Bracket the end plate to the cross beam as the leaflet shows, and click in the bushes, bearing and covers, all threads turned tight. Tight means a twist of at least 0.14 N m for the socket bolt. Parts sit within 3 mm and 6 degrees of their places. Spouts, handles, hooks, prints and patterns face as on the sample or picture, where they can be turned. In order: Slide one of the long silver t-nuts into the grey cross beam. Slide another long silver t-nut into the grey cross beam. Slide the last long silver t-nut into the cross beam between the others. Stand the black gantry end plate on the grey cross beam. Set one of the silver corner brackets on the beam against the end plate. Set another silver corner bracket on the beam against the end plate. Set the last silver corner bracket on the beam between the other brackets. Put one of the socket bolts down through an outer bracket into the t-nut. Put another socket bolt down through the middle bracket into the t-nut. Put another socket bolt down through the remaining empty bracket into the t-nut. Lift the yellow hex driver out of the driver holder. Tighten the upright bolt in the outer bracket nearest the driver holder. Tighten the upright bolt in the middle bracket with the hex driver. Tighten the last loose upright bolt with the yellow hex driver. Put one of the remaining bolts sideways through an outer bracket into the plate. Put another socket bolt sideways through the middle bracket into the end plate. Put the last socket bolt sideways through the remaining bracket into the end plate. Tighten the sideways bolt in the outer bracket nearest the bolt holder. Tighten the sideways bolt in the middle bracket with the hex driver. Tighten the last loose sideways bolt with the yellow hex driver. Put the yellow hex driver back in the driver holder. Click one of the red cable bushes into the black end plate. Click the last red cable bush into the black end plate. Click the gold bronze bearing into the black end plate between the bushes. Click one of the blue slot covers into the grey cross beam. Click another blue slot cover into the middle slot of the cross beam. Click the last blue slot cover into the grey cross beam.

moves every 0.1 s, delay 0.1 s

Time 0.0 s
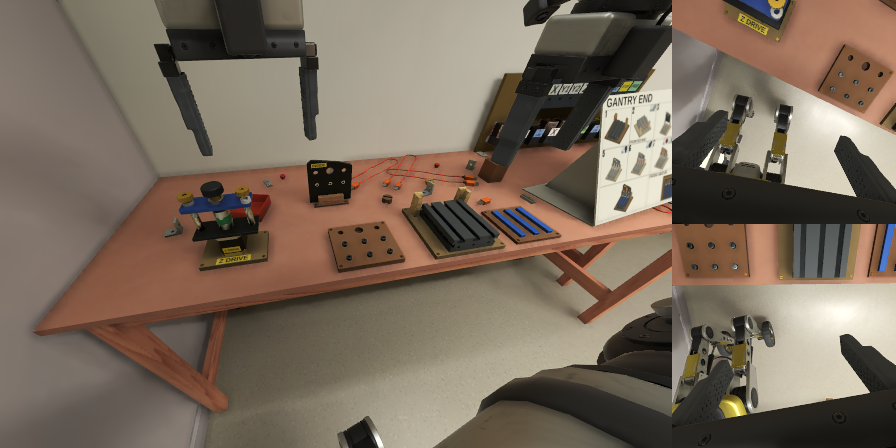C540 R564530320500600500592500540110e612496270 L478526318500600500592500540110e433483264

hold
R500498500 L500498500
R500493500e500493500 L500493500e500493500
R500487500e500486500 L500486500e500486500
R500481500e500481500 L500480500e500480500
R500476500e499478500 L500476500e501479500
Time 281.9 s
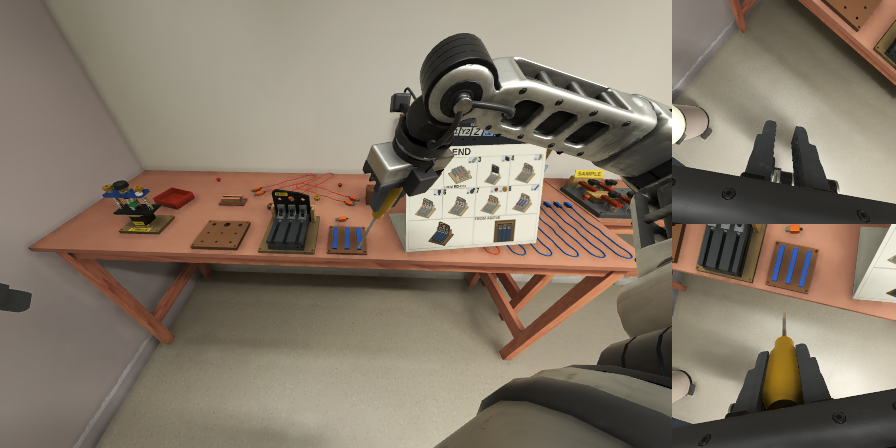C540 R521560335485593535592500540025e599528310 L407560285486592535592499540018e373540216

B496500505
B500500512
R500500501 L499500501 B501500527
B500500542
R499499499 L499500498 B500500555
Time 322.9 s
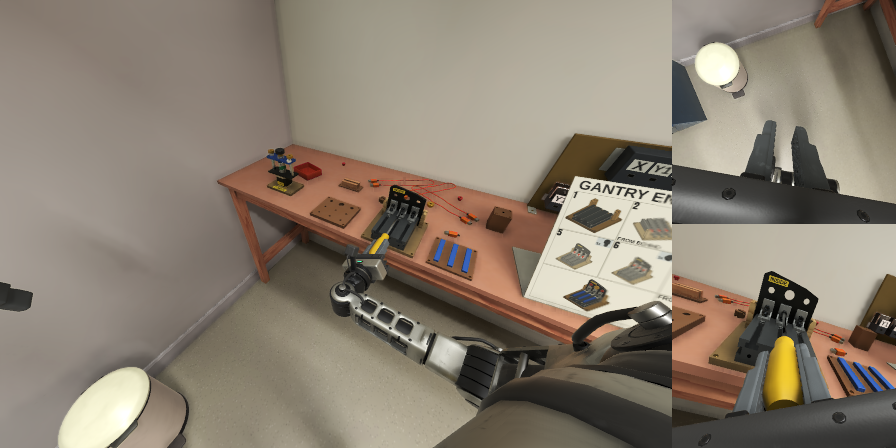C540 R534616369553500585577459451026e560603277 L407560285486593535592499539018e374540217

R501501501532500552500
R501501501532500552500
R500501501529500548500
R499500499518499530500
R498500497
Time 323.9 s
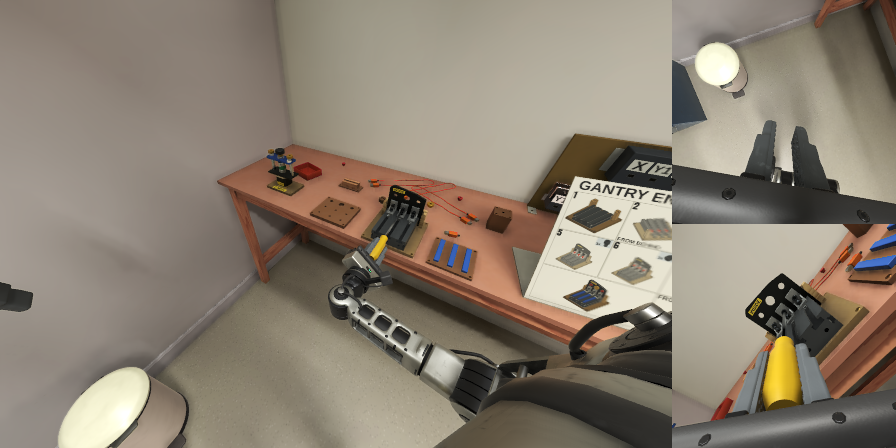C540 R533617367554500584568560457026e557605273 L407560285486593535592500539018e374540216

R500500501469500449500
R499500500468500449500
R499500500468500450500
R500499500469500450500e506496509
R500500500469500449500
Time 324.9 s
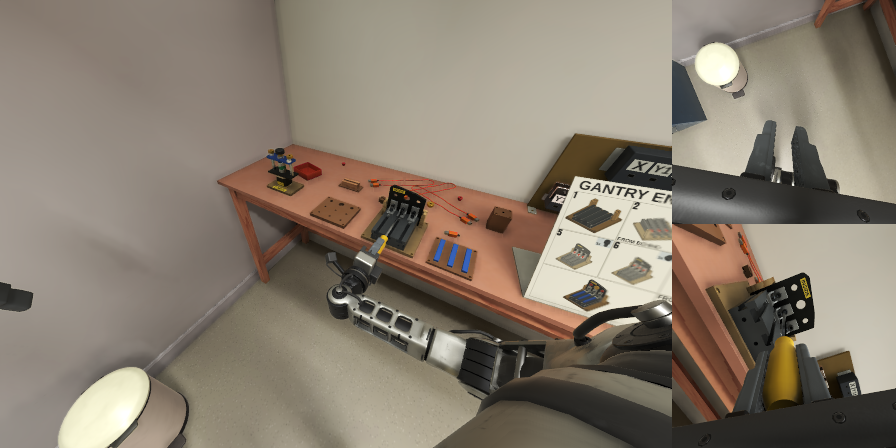C540 R533617367554500584502400499026e561602280 L407560285486593535592500539018e374540216

R500501500469500450500
R501500500468500449500
R501500499468500449500
R500500500469500449500
R500500500469500449500
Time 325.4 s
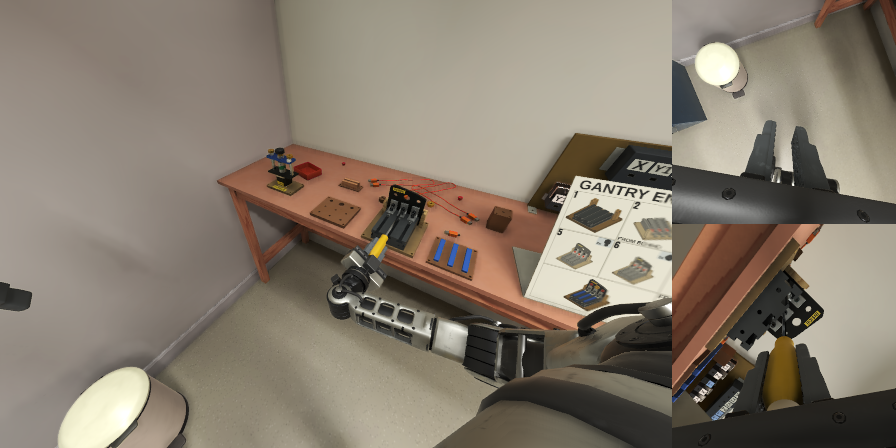C540 R533617367554500584426453547026e564599286 L407560285486593535592500539018e373540217

R500500500468500450500
R501500500468500450500
R500500500468500449500e504491513
R501499500469500449500
R501499500469500450500
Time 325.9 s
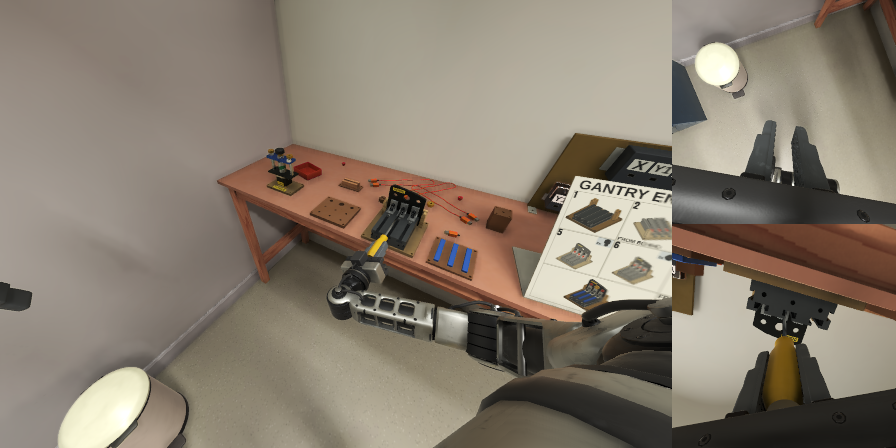C540 R533617367554500584431557544026e566595291 L407560285486593535592500539018e373540217

R500500500470500453500
R501500501481500470500
R502499503493500489500
R503500505
R503500505
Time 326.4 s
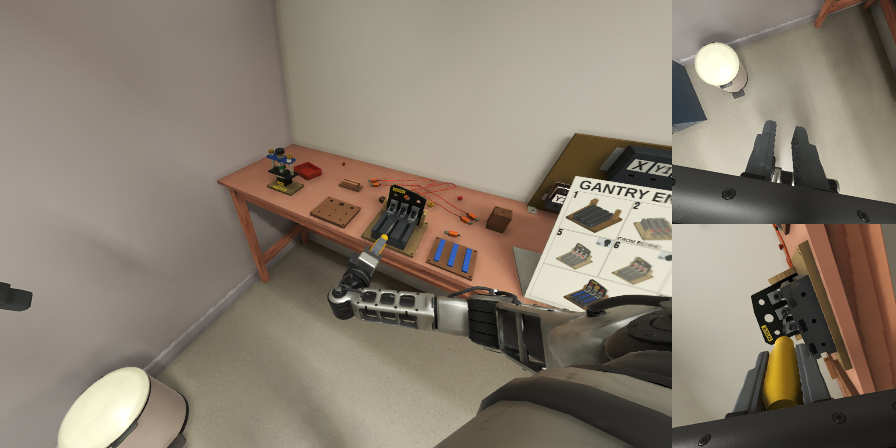C540 R534617367554500584483598511026e567592296 L407560285486593535592500539018e374540216

R502500503500500500500
hold
hold
R500500501513500521500
R500500501526500541500
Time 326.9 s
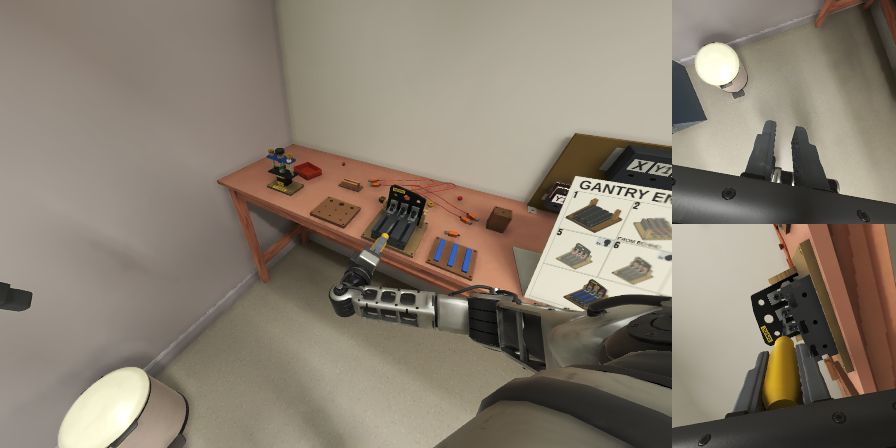C540 R534617368554500584480597513026e567592296 L407560285486593535592500539018e374540217

R500501501531500549500
R500500501531500550500
R500500501531500550500
R500500501531500550500
R500501502532500550500
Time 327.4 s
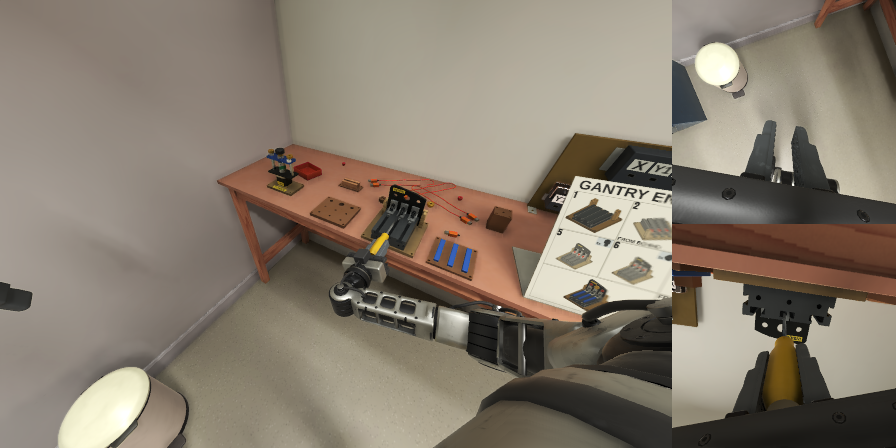C540 R534617369554500584419526552026e566596290 L407560285486593535592500539018e374540217

R500500501532500551500e496504492
R500500501531500551500
R500500501531500550500
R500500501531500550500
R501500501531500551500
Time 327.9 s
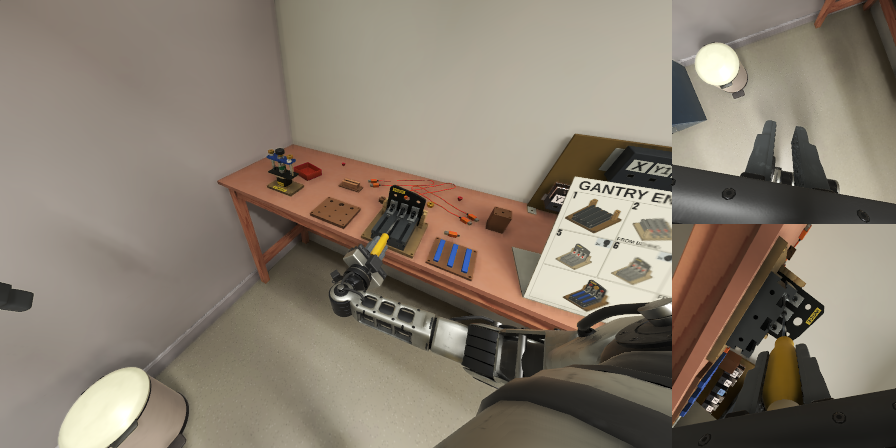C540 R534617369554500584443426536026e564599285 L407560285486593535592500539018e374540216

R501500501531500551500
R501500501531500550500
R500500501530500551500
R500500501531500551500e497503495
R501500501531500551500
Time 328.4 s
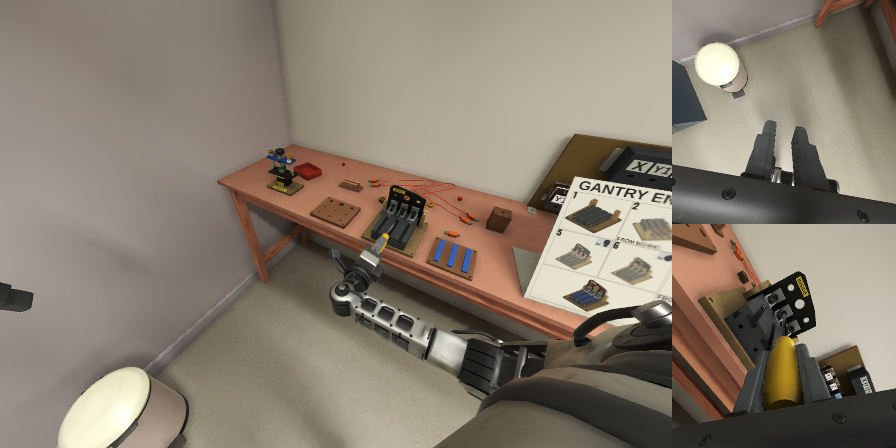C540 R534617369553500585530406481026e561602280 L407560285486593535592500539018e374540216

R501500501530500551500
R501500501530500551500
R501501501531500550500
R501501501531500550500
R501501501531500551500
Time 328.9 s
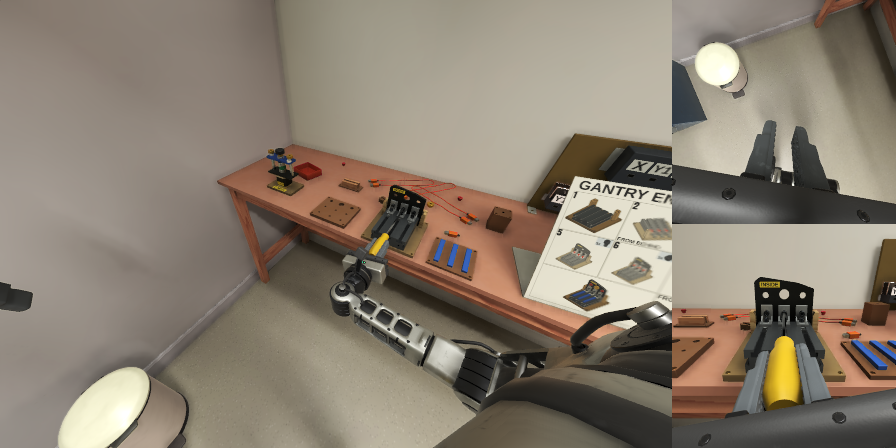C540 R534617369554499584584488447026e559604276 L407560285486593535592500539018e374540217

R501500501531499551500
R501501501529499547500e499501497
R499500499518500530500
R498500498
R497500496501500502500
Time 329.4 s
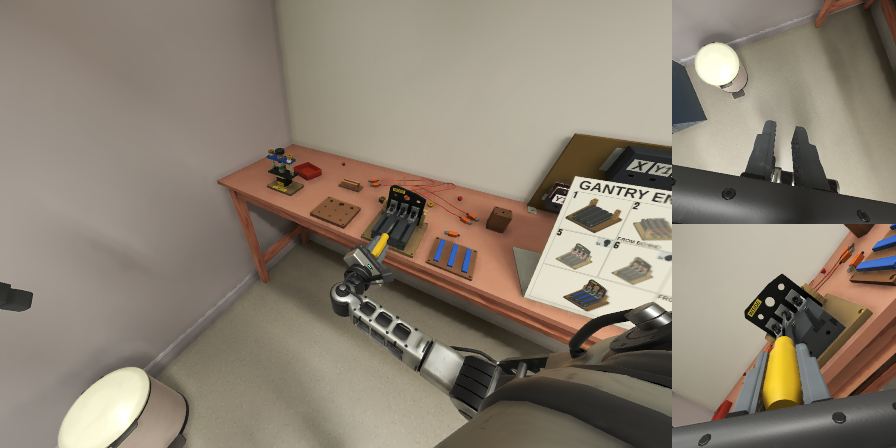C540 R534616369554500584563567460026e557605273 L407560285486593535592500539018e373540216

R496501494498499497500
R497500496487500480500
R499500499475500460500
R499500501469500451500
R500500500469500450500
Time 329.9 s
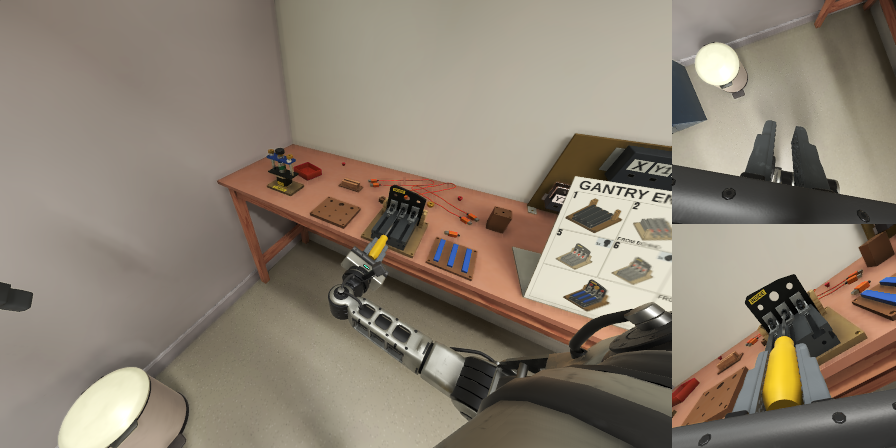C540 R533617367553500585581528449026e557605273 L407560285486593535592500539018e374540216

R500499500469500450500e506497509
R500499501469500449500
R499500501468500449500
R499501500468500449500
R500500500469500449500
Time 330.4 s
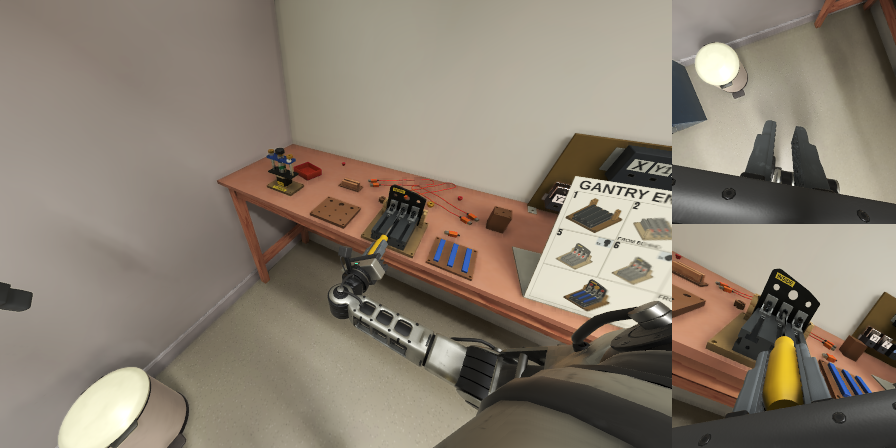C540 R533617367553500585558427464026e560603277 L407560285486593535592500539018e373540216

R500501500469500449500
R500500500468500449500
R500500500468501450500e505495511
R500500500469500450500
R501501500469500449500
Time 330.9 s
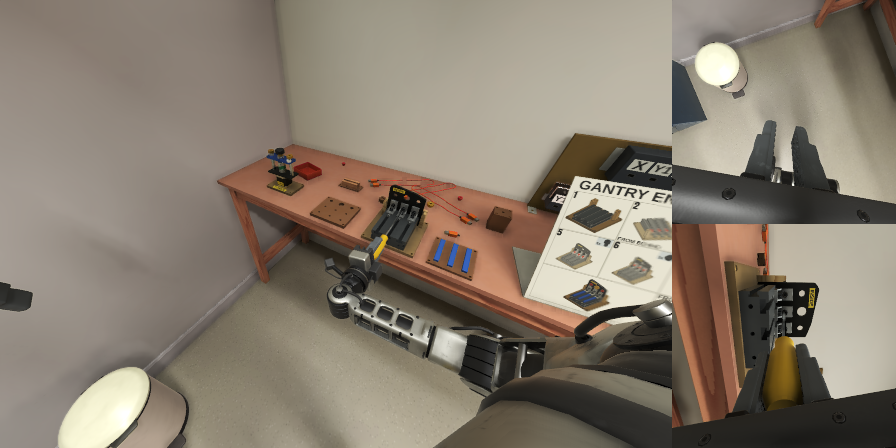C540 R533617367554500584472406519026e562601281 L407560285486593535592500539018e373540216

R501500500469500449500
R501500500468500449500
R500500500468500449500
R500500500469500449500
R500500500469500449500
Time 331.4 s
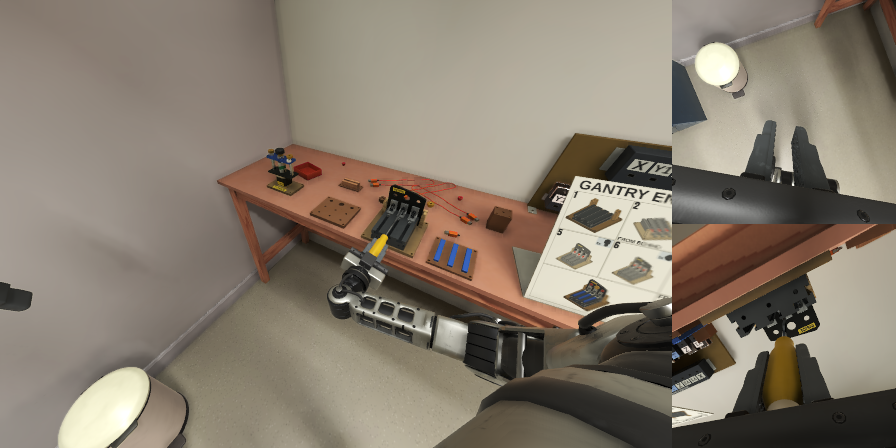C540 R533617367554500584416488553026e564599286 L407560285486593535592500539018e373540216

R501500500468500450500
R501500500468500450500e504491513
R500499500469500449500
R501499500469500449500
R500500500470500453500
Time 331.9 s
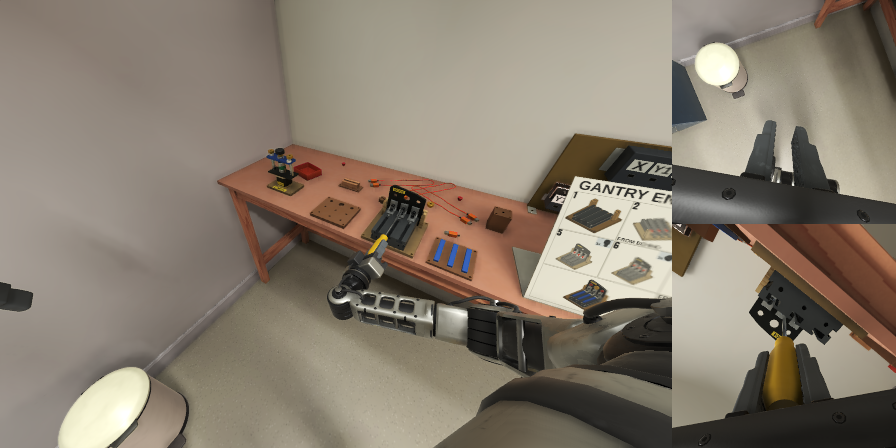C540 R533617367554499584453583530026e566595292 L407560285486593535592500539018e373540216

R501499501481500470500
R502500503
R503500504
R503500505500500500500
hold
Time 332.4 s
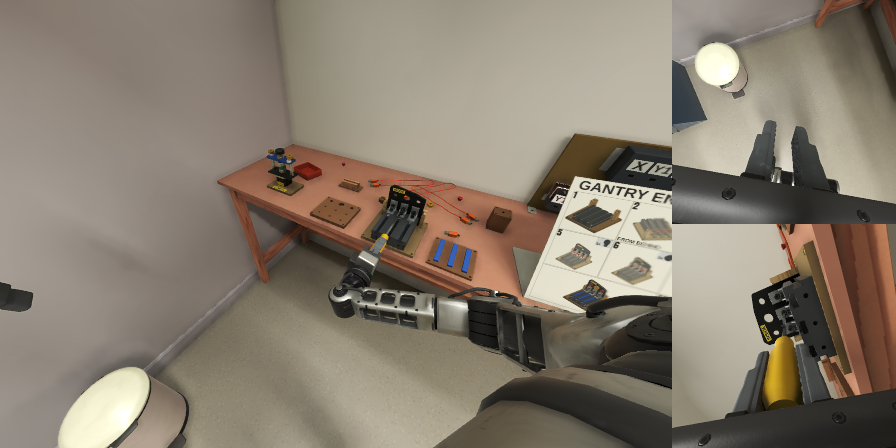C540 R534617368554500584486599509026e567593295 L407560285486593535592500539018e374540216

hold
hold
R500500501513500521500
R500500501526500542500
R500500501531500550500
R500500501531500550500
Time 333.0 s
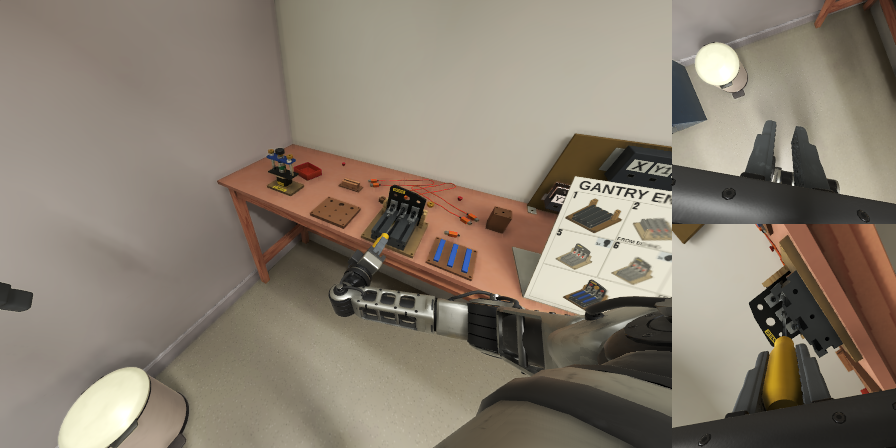C540 R534617369554500584459587527025e567594293 L407560285486593535592500539018e374540216

R500501501532500551500
R500501501532500551500
R500500501532500551500
R500500501531500551500
R501500501531500551500e497504493
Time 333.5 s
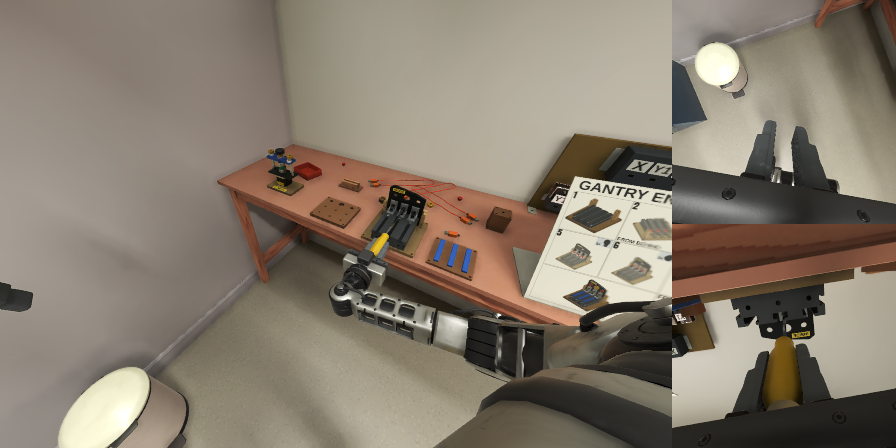C540 R534617369554500584416496554025e565598287 L407560285486593535592500539018e374540216

R500500501531500551500
R500500501531500551500
R500500501531500551500
R501500501531500551500
R501500501531500551500
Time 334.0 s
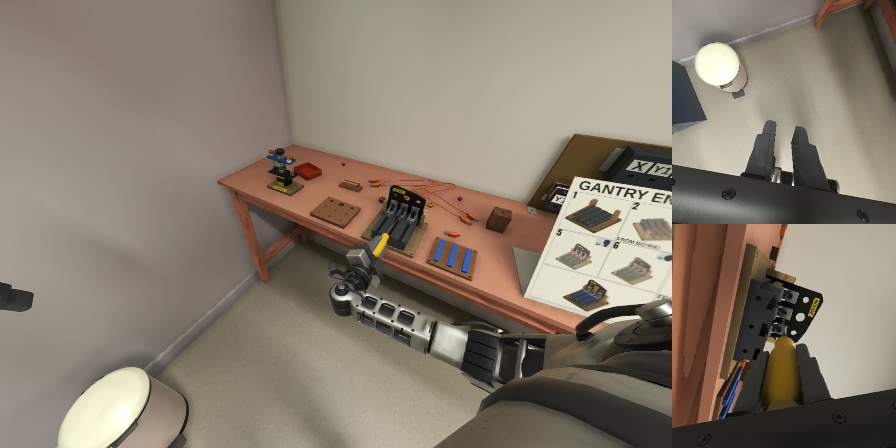C540 R534617369553500584465409522025e563601282 L407560285486593535592499539018e374540216

R501500501531500551500
R500500501531500551500e496503495
R500500501531500552500
R501500501531500552500
R501500501531500551500
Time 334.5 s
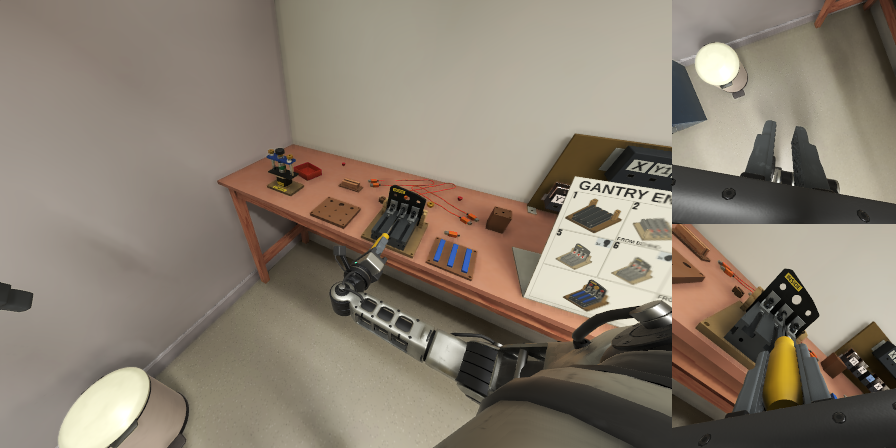C540 R534617369554500584553422466025e560603278 L407560285486593535592500539018e374540216

R501501501531500551500
R501501501531500551500
R501501501531499551500
R501500501531499551500e498502496
R500500501529500548500
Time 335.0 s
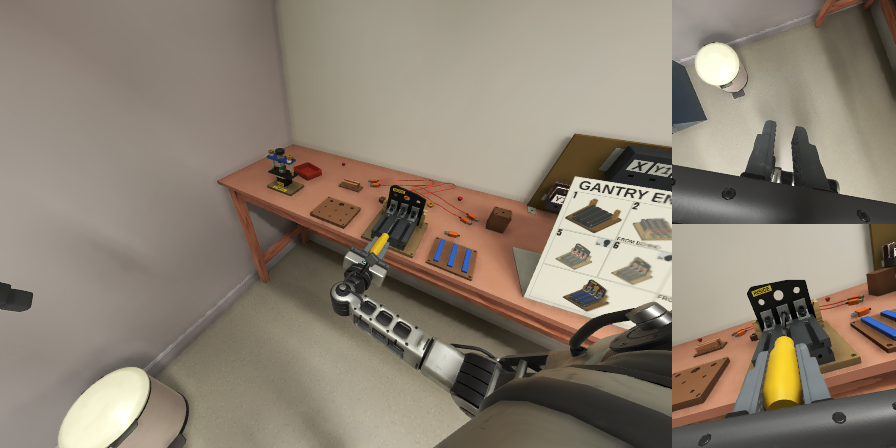C540 R535617369554499584583521448025e557604274 L407560285486593535592499539018e374540217

R499500500518500531500
R498501497507499511500
R497501495501499502500
R496500495498500497500
R497500498487500479500
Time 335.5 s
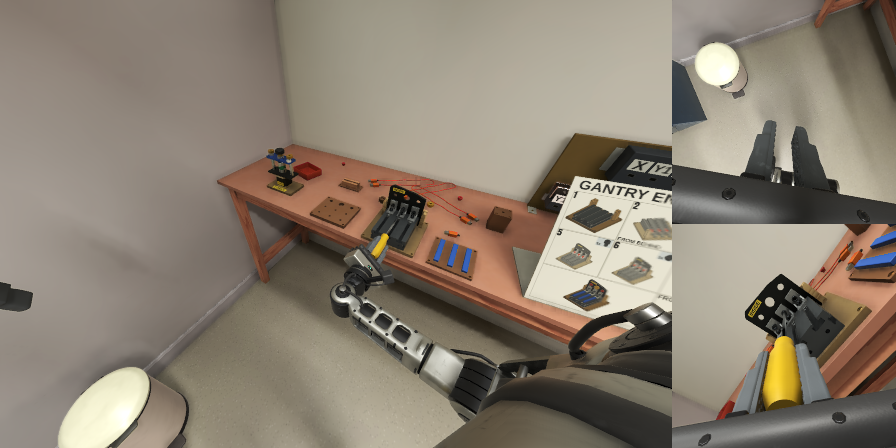C540 R534617368553499584562568461025e556605272 L407560285486593535592500539018e373540216

R499500500475500460500
R500500500469500451500
R500499500469500450500e506497508
R500500500469500450500
R500500501469500449500
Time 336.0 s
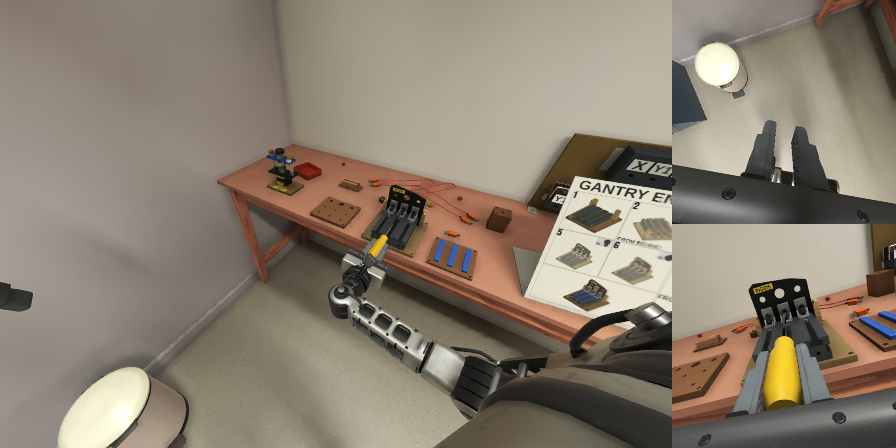C540 R533617367553500585585496447025e558604274 L407560285486593535592500539018e374540216

R499500500468500449500
R500500500468501449500
R500500500469500449500
R500500500469500449500e506496510
R500500500468500450500
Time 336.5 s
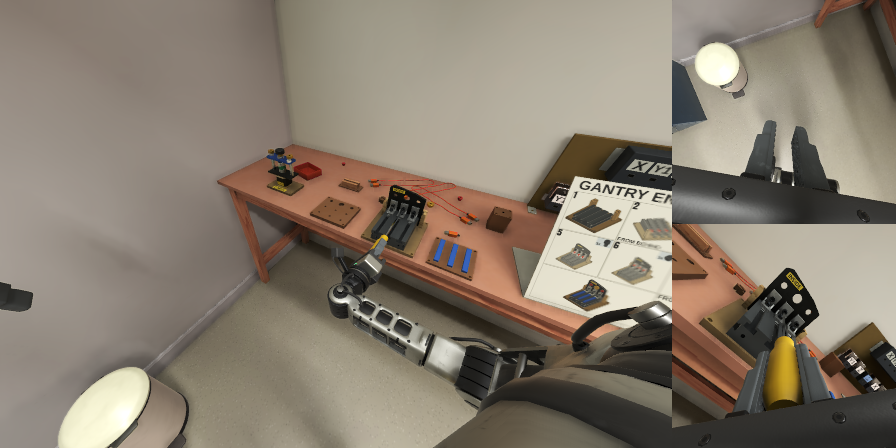C540 R533617367553500585535409478025e560603277 L407560285486593535592500539018e374540216

R500501501468500450500
R500500500469500449500
R500500500469500449500
R500500500468500449500
R501500500468500449500
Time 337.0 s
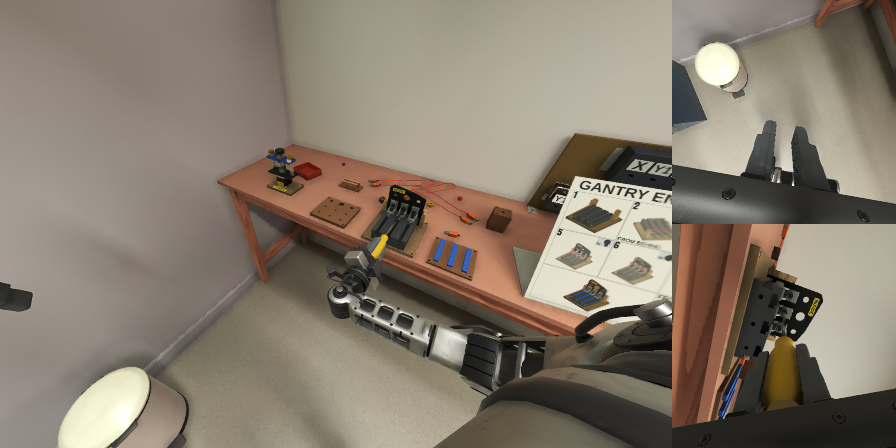C540 R533617367554500584448422533025e562601282 L407560285486593535592500539018e373540216

R501500500469500449500e506493512
R500500500469500450500
R501500500468500449500
R500500499468500449500
R500500500469500449500
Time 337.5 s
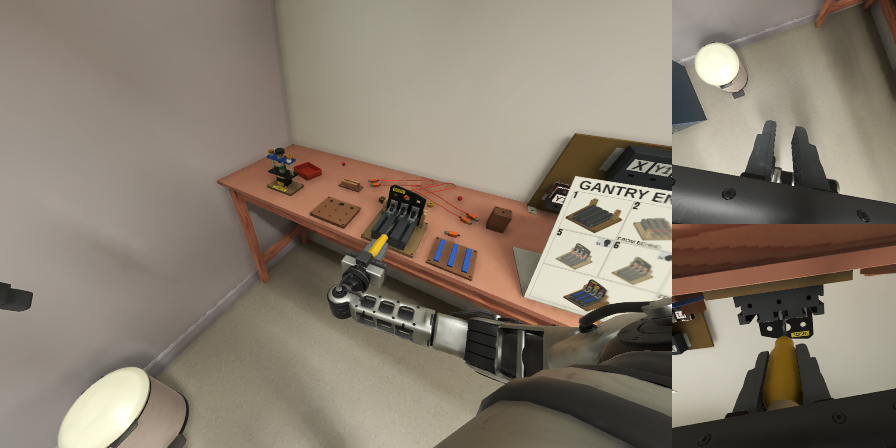C540 R533617367554500584417520553025e565598288 L407560285486593535592500539018e374540216

R500500500469500450500
R501500500468500450500
R501499500470500453500
R501499501481500470500
R502499503
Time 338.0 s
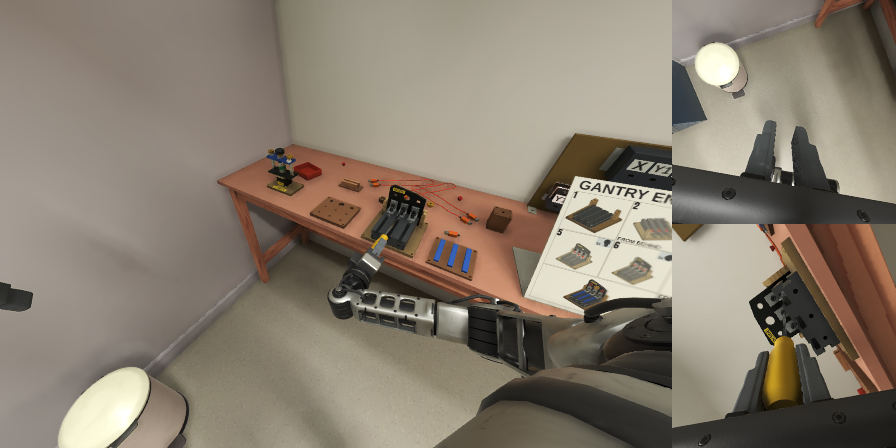C540 R534617367554500584476596515025e567594293 L407560285486593535592500539018e373540216

R502500505499500498500
R503500505
R502500503
hold
hold
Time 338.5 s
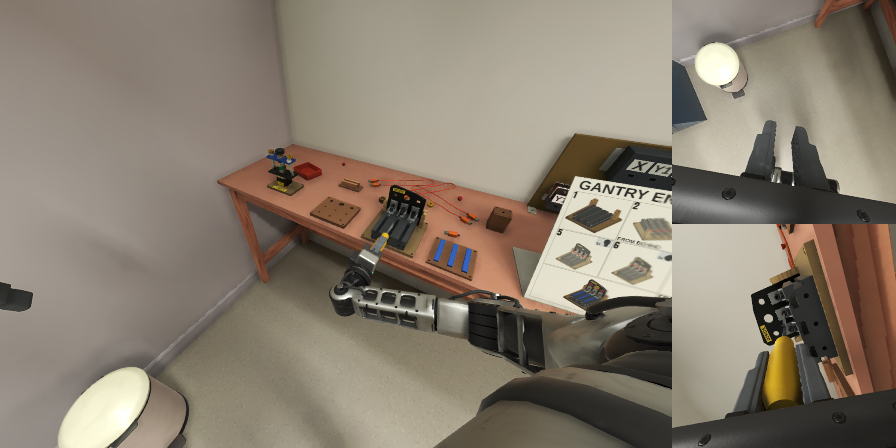C540 R535617369554500584486599509025e567593294 L407560285486593535592500539018e374540217

R501500501513500521500
R500500502526500542500
R500501502532500551500
R500500502532500551500
R501500501532500551500e498505492
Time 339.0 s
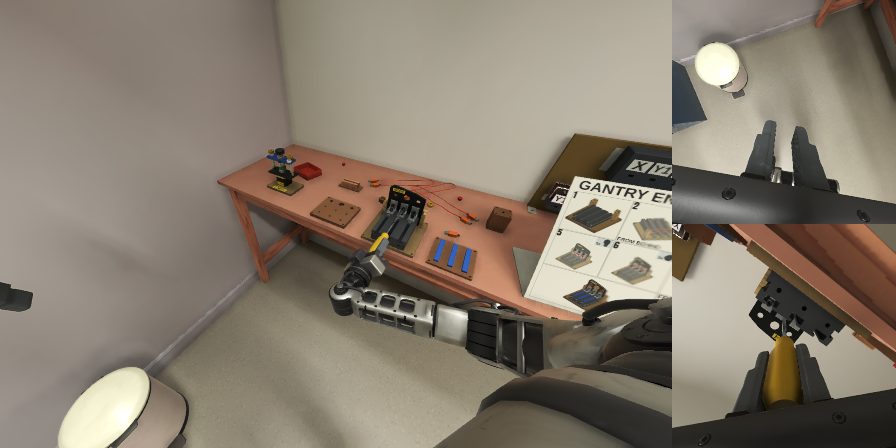C540 R534617369554500584437566541025e566596291 L407560285486593535592499539018e374540217

R501500501532500551500
R501500502532500551500
R500500502532500552500
R501500502532500552500
R501500502532500551500
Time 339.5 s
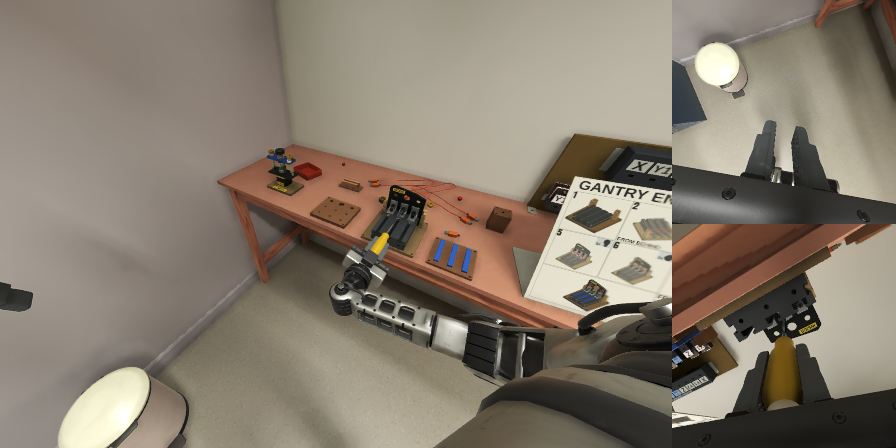C540 R534617369554500584422463550025e564599286 L407560285486593535592499539018e374540217

R501500501531500551500
R501499501530500549500
R501500501523500538500
R501500502515500525500
R501500501511500518500
